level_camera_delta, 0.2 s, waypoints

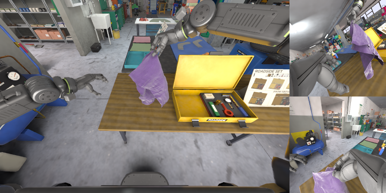R 36 185 428, -58 77 -26, -41 0 91, 0, tips 11 31 104, 18 44 105, 4 43 106, -11 39 102, -24 40 92. L -208 321 352, 43 85 29, -35 45 -82, 60, tips 13 -3 105, 17 -76 105, 3 -76 105, -10 -76 102, -23 -78 91. Base. Head 0 48. Camera 1422, 0 74 67, 100 0 0

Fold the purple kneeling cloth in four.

R500500500500499500500t503517493i499490496m500494497r501501501l500501500 L501500500500500500499t500500500m501500500r499500501l499500500 E499500
